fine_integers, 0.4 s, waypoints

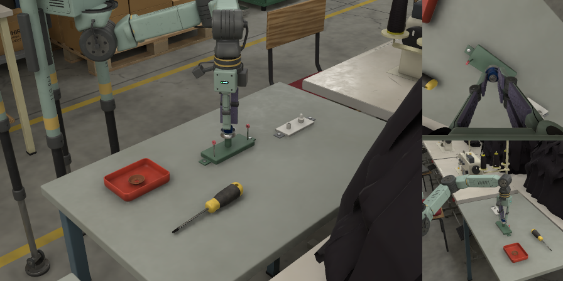R 731 -169 92, 0 0 -100, -25 97 0, 21. Base. Camera 1233 -1251 725, -39 77 -50, 90 44 -2
73087,-16860,9243,4006,-31145,3,2097,0,0,0

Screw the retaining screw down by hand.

73137,-16757,9243,17557,-26035,-6,2101,-5,18,1
